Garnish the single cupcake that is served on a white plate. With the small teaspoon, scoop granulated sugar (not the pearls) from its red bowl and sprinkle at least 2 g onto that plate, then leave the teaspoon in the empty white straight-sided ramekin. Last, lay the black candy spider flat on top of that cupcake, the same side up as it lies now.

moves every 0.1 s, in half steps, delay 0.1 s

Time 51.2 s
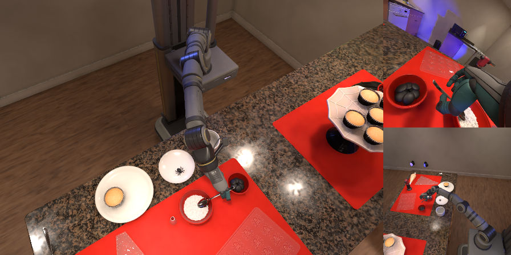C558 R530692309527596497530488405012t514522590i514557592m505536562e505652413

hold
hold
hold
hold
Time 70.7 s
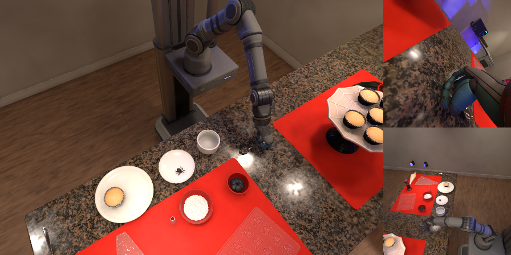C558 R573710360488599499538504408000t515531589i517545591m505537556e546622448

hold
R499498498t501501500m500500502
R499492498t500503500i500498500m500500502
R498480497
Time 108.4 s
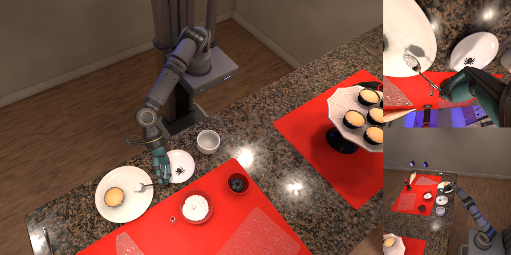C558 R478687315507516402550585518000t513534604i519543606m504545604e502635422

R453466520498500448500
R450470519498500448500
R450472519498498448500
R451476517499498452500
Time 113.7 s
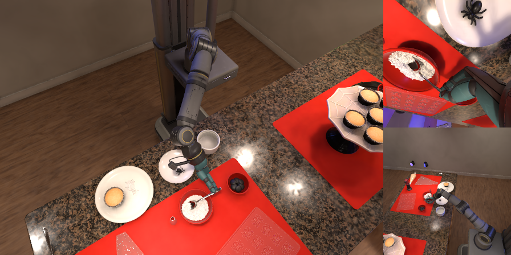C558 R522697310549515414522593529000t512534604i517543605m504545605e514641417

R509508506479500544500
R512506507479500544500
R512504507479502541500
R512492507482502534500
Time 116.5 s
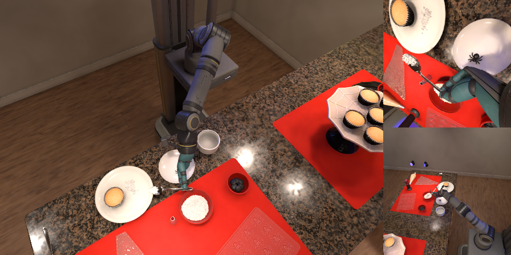C558 R496689310508514401487598513000t512534604i517543605m504545605e524632424

R448512506502516460500
R466512511500508454500
R476510514501504451500
R479506515499502450500
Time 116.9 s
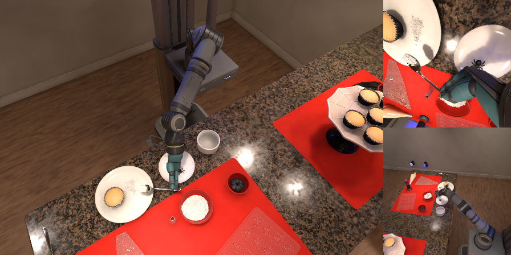C558 R487691311502514401508599515000t512534604i517543605m504545605e518633422

R479500515499500450500
R477486516498500451500
R472474516498500451500
R468466517498500448500
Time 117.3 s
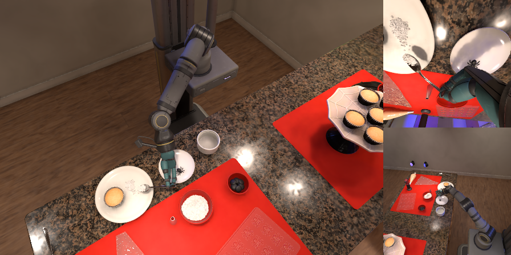C558 R485692313504513401532594514000t512534604i517543605m504545605e510633422

R465462517498498448500
R464462518498498448500i499485494
R459464518498498451500
R458466519498500451500
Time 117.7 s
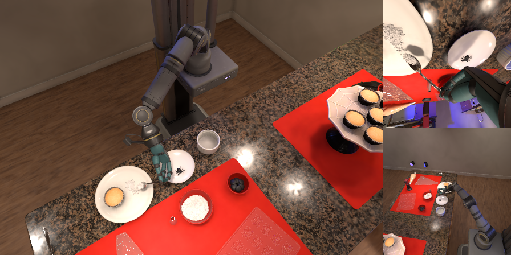C558 R479686316508511401556581513000t512534604i517543606m504545605e502633423

R455468519499500450500i500483492
R452470518498500448500
R450474519499498450500
R452478518497498453500
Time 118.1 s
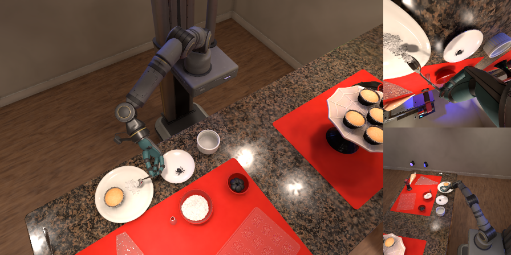C558 R472681319510507401579560513000t512534604i517543606m504545605e493636423

R455482516499500460500i499485493
R466486511499500470500
R477492509500500478500
R486496505498500487500
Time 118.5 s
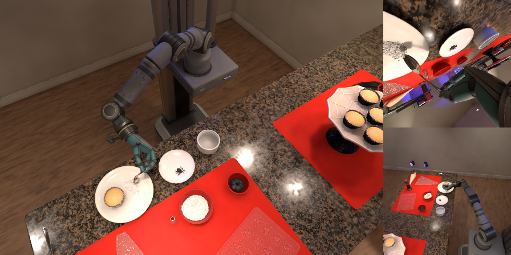C558 R465678322512504401590543513000t512534604i518543606m504545605e485641423

hold
R498498501
hold
hold
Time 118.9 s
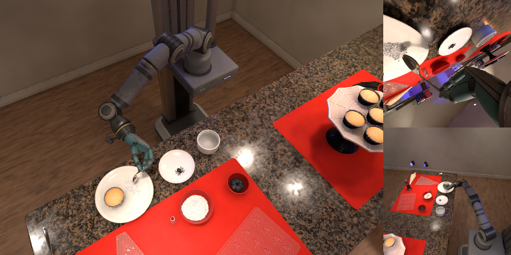C558 R464677322512503401591539512000t512534604i518543606m504545605e483643424

hold
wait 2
R507490503499498503500
R516476509499494506500
R532452519498488511500e526464509
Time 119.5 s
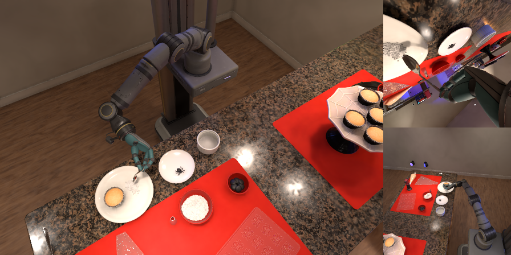C558 R464677322512503401591539513000t512534604i518543606m504545605e484642424

R548430530497482514500i498486494
R566422547496476519500
R582424560493468522500
R595446571491462523500i497489495m500494497
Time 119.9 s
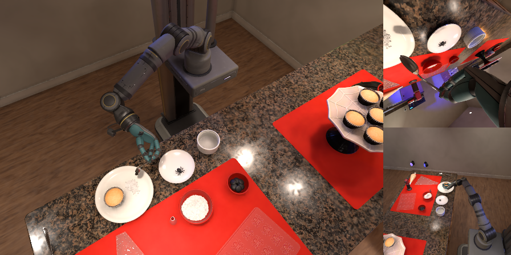C558 R472667327522503402586547520000t512534605i520542605m504546605e488635426

R600468579489456522500
R604490584489454520500
R603502587488452518500
R601510588488452518500
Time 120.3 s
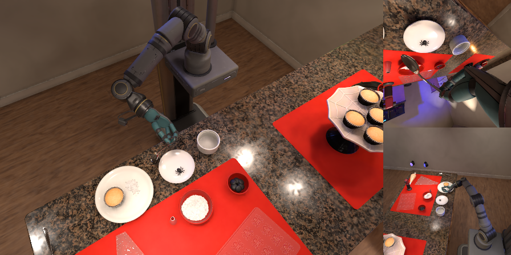C558 R488662340542501409574558535000t512534604i519543606m504546605e495624433

R599512588488452518500
R598512586488452518500
R595514585488452518500
R594514584489452520500t503519492i497487494
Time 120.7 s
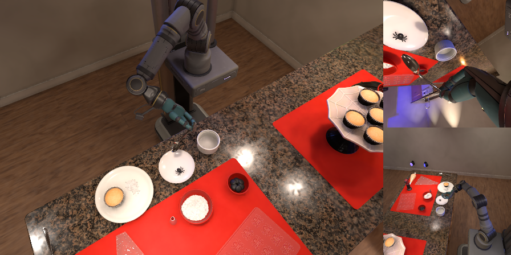C558 R504663354563500423558567547000t512534604i519543606m504545605e501618439

R591514583489452520500
R589514580489452520500
R585518578488452518500
R572536570486454519500
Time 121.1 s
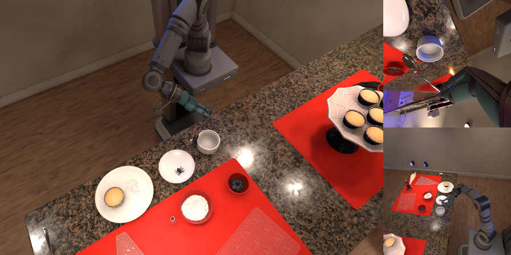C558 R519666367580503441537575554000t513534605i519543606m504545605e505613446

R557560558485460517500
R533580538486470515500
R515592521488478511500
R503590508488488508500
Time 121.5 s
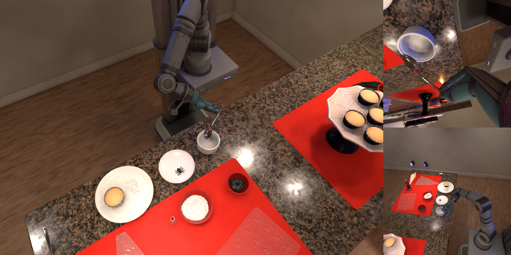C558 R527675376590507457519582554000t513534605i519543606m504545605e508612449

R497582499490494507500
R497572495490498507500
R497564495490500507500
R498554497490500507500
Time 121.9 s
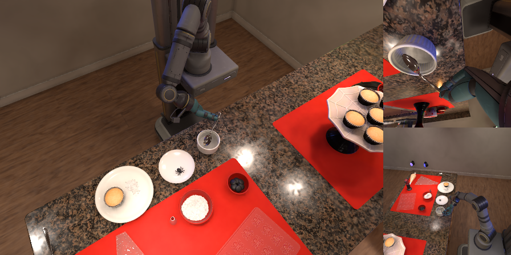C558 R527688377592507461514586550000t513534605i519543606m504545605e507614443

R499542498492500506500
R500526500493500505500
hold
hold
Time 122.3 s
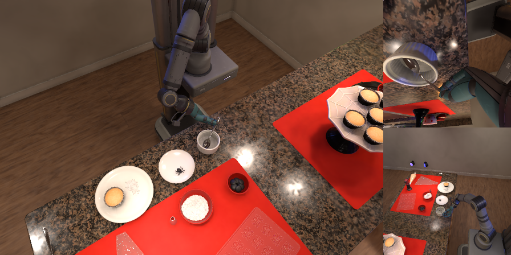C558 R527694377592508461512588546000t513534605i519543606m504545605e507616440

hold
hold
Rt503514495i498490496m500495498
Rt501505498i499497498m500498499
Rt500499500i500501500m500501500
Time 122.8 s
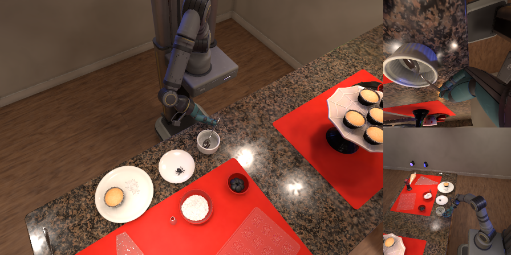C558 R527695377591508461512588546000t513534605i519543606m504545605e507616441

Ri500501500m500502500
Rt500499500i500502500m500502500
Rt500498500i500502500m500503500
Rt500494500i500508500m500505500
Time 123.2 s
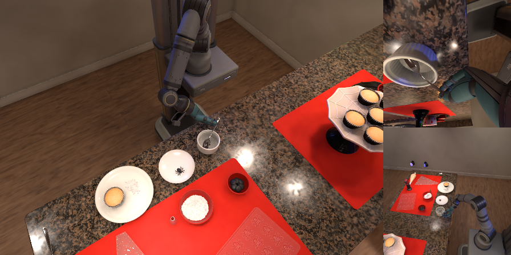C558 R527695377591508460512588546001t513532605i519545606m504547605e507616441

Rt500491499i500511499m500509500
Rt500492500i499509500m500506500
Rt500495500i499505500m500504500
hold
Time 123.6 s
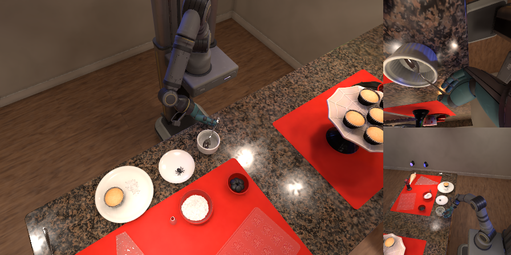C558 R527695377591508460512588546017t513525604i519554605m504555605e507616441

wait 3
R489498502
R477496509
R463486513498498504500
R459472514495494511500
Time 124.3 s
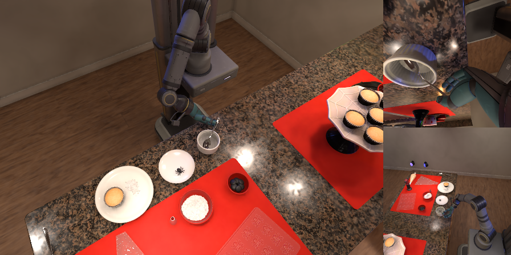C558 R526694377591508460512588546020t513523605i518556606m504556605e506616441

R466448507491488518500
R476430497488482528500
R484424487485478535500
R487428477484476537500
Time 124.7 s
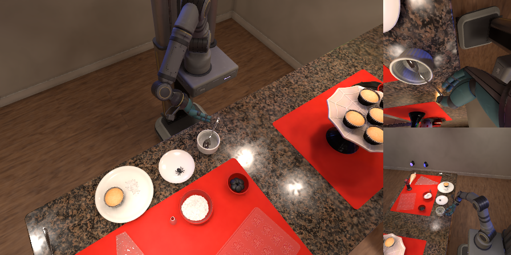C558 R520688379592514465502591542020t513523605i518556606m504556605e507613445

R485440471484476540500
R485452467484474540500
R485462464483476538500
R484468462484476537500
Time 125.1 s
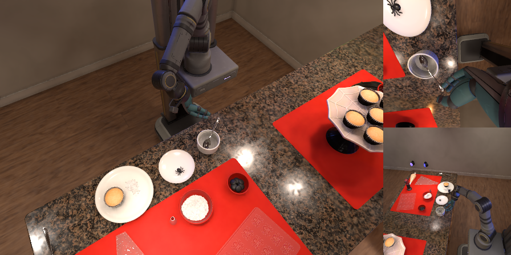C558 R518679375592531475478592533020t513523605i518556606m504556605e509611449

R486476469485480532500
R487482475490484524500
R494490485493490515500
hold
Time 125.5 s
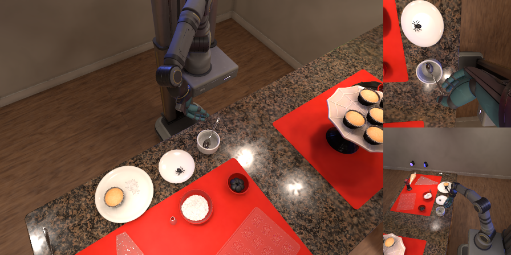C558 R515675371587546483458588522020t513523605i518556606m504556605e510612448

R499498496
hold
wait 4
Rt500497501i499505501m500497498
Rt500487502i498516502m500487488
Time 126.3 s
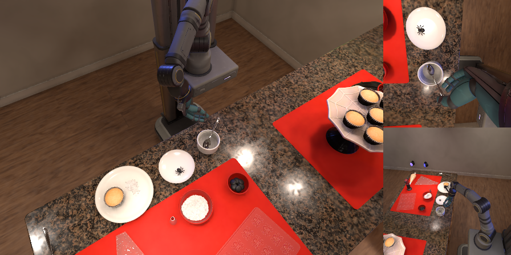C558 R515674370586548484455587520020t513523605i518556606m504556605e510612448

Rt500475500i496526500m501482474
Rt500471498i495527497m502485465
Rt500478497m501493471
Ri498509497m501498485
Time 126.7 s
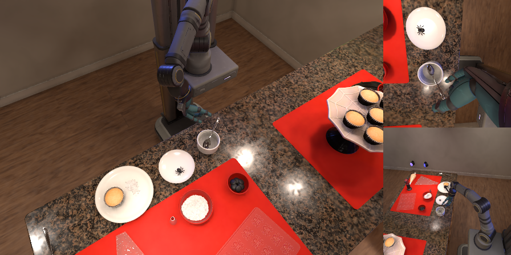C558 R515674370586548484455587520045t513502606i515580606m505538580e510612448

Rm500499495
Rm500500497
hold
hold
R497500492497498507500t500502501i500495502
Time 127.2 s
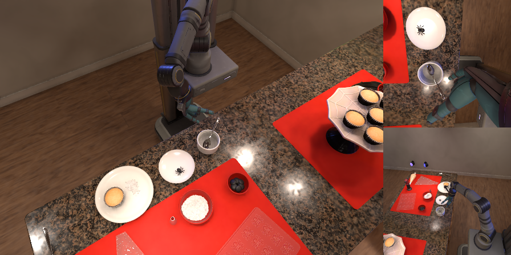C558 R515674370586548484455587520060t512490603i513589603m505536563e510612448

R493500486495494513500t500507501i500487496
R486500473491486523500t500510498i500483489
R481498462487480531500t500512494i500487487
R480498453484476537500i500492490
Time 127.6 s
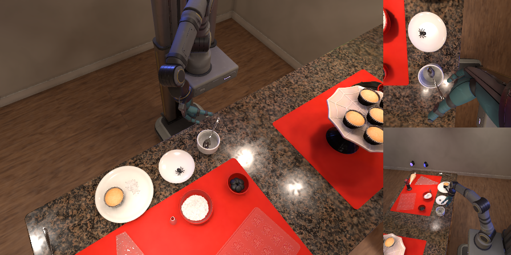C558 R513675368584553485449585517049t512494604i513575601m505536563e510612447

R478498450483476538500i500497496
R478498450482476541500t497498492i500497499
R478500450482476541500i500499500
R478500450482474541500t499499488
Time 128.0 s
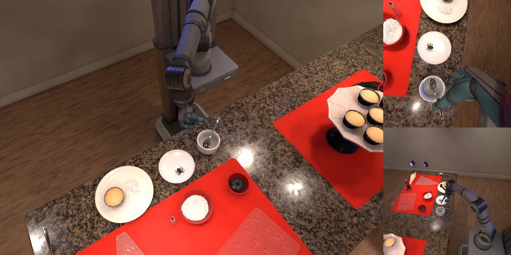C558 R510675362575566490434575504031t513509607i513568591m505536563e512614443

R478500450482474541500t499501493
R478502450482474541500t500503495
R479506451482474541500t500504497
R479510451481474542500t500502500i500498500
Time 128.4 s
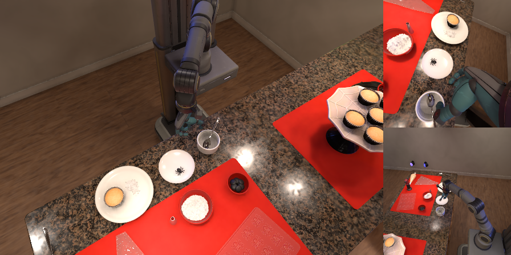C558 R505676353557582493418556486031t513508592i513567591m505536563e514616440

R476512451481474542500t500505500i501494499m500500498
R476516451482476541500t500502500i500499500m500500499
R478520450482474541500i500502500
R478526450481476540500t500499499m500500501
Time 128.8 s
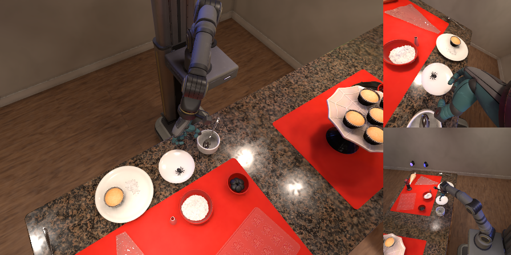C558 R501678346539592491411534469025t513513591i514563591m505536562e517618438

R478530450481474540500
R477538453481474542500
R479548456482474541500
R483564461481476540500
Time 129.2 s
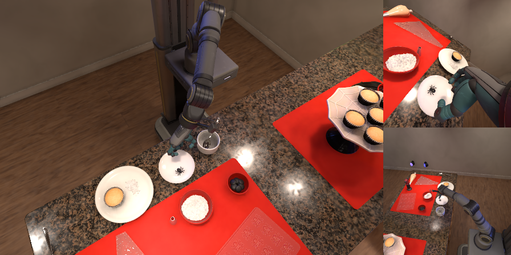C558 R497683338520597486412511454027t513512590i513567591m505536562e520620435

R486578469483478536500
R491578477487480531500
R494564485489484522500
R497542492493490515500
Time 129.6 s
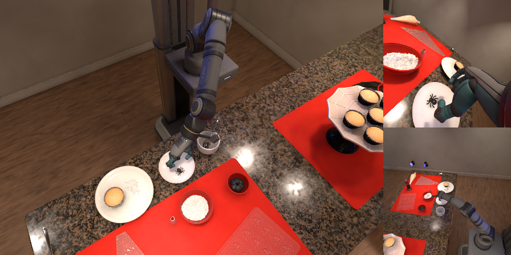C558 R493693332502598479418489444027t513512590i513567591m505536562e525624432

hold
hold
hold
R500500500
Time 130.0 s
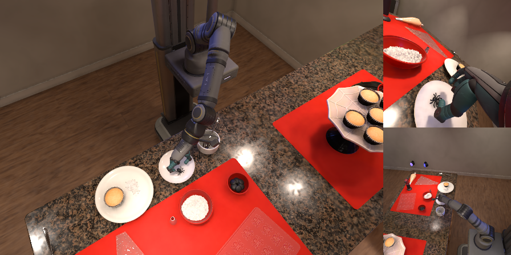C558 R493699331497597476422483440027t513512590i513567591m505536562e528626430

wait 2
R499506498506502498500
R499512496513502498500
R498524494525502497500
R498534494534502496500
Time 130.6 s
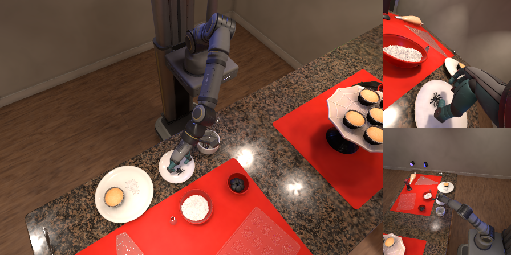C558 R493699331497598478421484441027t513512590i513567591m505536562e528627429

R498540494534502493500
R499542496530502494500
R499538498519500496500
R500530500
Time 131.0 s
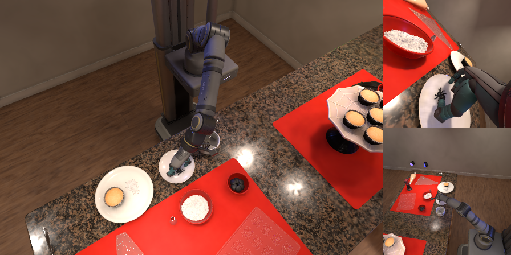C558 R493705330499600495420496440027t513512590i513567591m505536562e523632424

R500518500
hold
hold
Rt501500500
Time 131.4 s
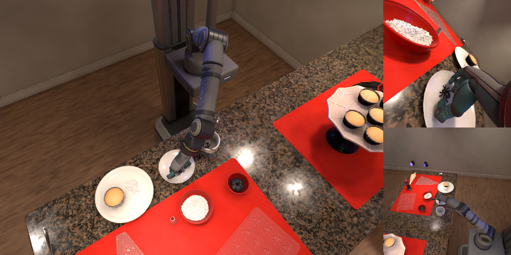C558 R493709331500600500420500440027t513512590i513567591m505536562e522635422

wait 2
Rt501504500i501495500
Ri500495500
Rt500504500
Rt500503500i500495500
hold
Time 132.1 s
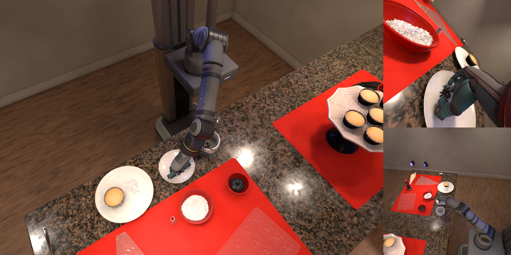C558 R493709331500600499420500440022t514515590i514563591m505536562e522635422

Ri500495500
Rt500502500i500496500
Rt500502500i500496501
Rt501504500i501496501
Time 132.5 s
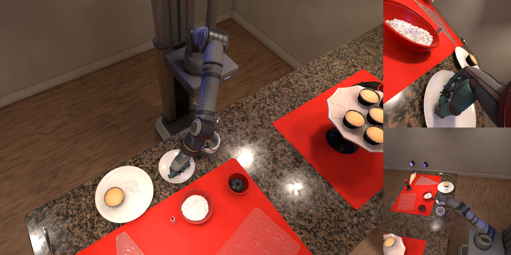C558 R493709331500600499420500440017t513517590i514558591m505536562e522635422

Rt501504500i501496500
Rt500501500i500499500
Rt500502499i500497499m500500498
Rm500500497
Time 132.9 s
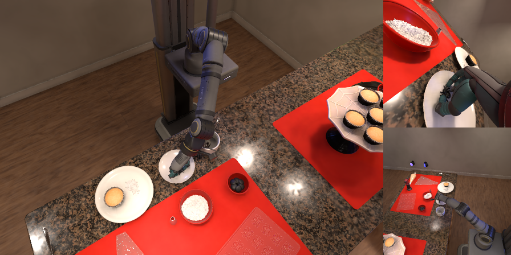C558 R493709331500600499420499440014t514519591i515556592m505536562e522635422

R500502500t500503499i500496499
Rt500503499m500500497
hold
hold
R500498500m500500498
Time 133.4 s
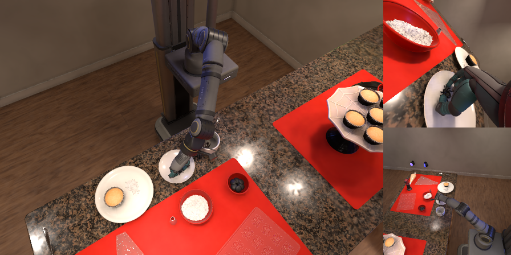C558 R493709331500600499420499440013t514520591i514556592m505536558e522635422

R500492500
R500486500
R500482500
R500480500
R499482498
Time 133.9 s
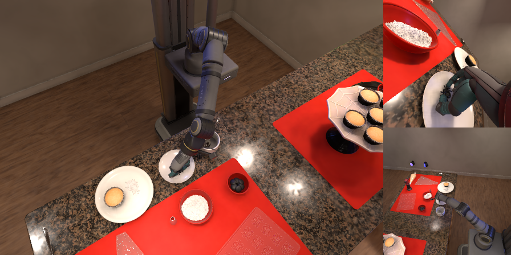C558 R493708331500600500420500440013t514521591i514556592m505536557e522634422

hold
hold
hold
hold
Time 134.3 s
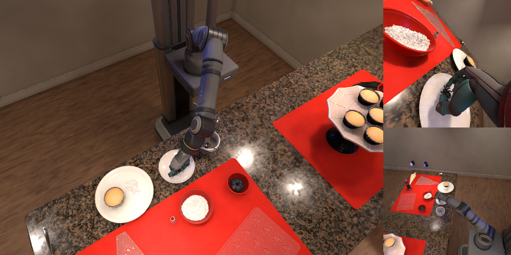C558 R493705330500600499420500440013t514521591i514556592m505536556e522633423

R494490499498500501500
R489480495496500501500
R477460491488500501500
R467442487482500502500
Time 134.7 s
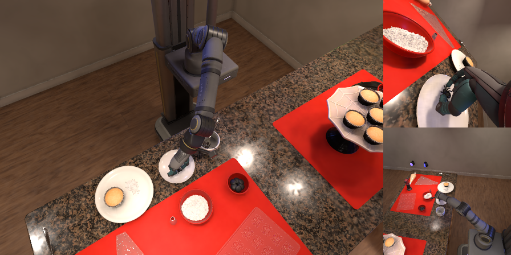C558 R492703330500600498420499440013t514521591i514556592m505536556e522633423

R450432481476498504500
R436430474476494507500
R417442464476486511500
R402456456479480515500
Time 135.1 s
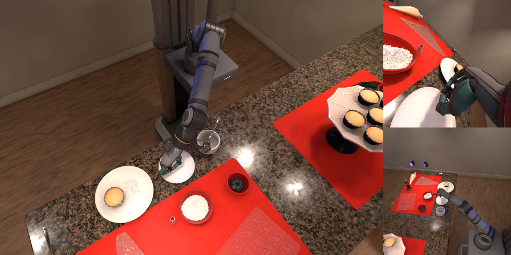C558 R485695327498599488421491439013t514521591i514556592m505536556e520630425

R388470450481474518500
R381480446482472520500
R378484445483470521500
R378488443483470521500
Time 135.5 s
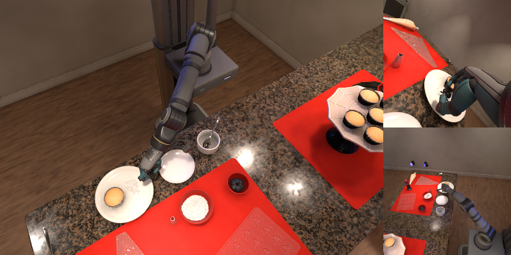C558 R467689318491597476432476431013t514521591i514556592m505536556e511631423

R381494446484472519500
R387502449485476517500
R403518457489484512500
R421532467493490507500
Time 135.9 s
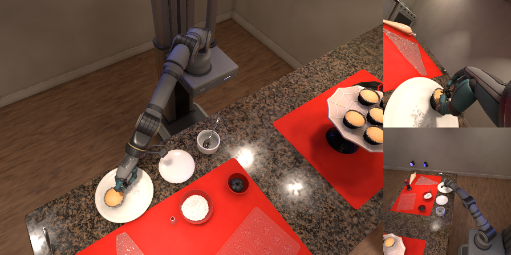C558 R449688310485593467446465424013t514521591i514556592m505536556e497640419

R444536478
R461532485
R477520491
hold
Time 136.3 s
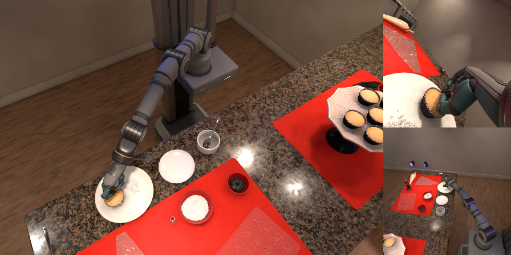C558 R440692306484592465449462423013t514521591i514556592m505536556e488653416

R496504498497500499500
hold
R500500500498500501500
hold
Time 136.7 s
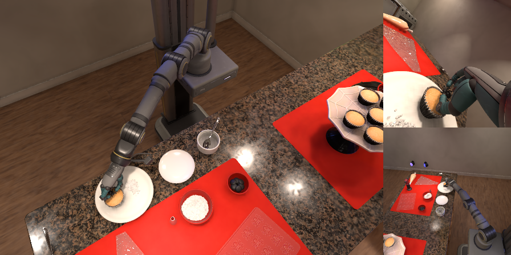C558 R439694305485592464449462423013t514521591i514556592m505536556e487657416

hold
R503506501503498501500
R503514501
R503520501504498499500
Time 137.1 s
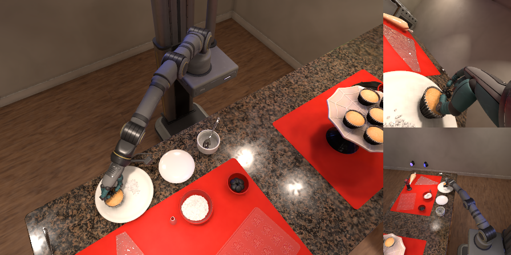C558 R439694305484592464449462423013t514521591i514556592m505536556e487656416

R502520499503498501500
R502516499
R502512499
R502508499
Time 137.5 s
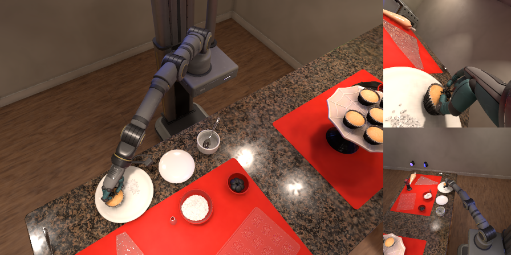C558 R439697305485593466450463422013t514521591i514556592m505536556e487658416

hold
Rt499502499i501495498m500501499
hold
hold
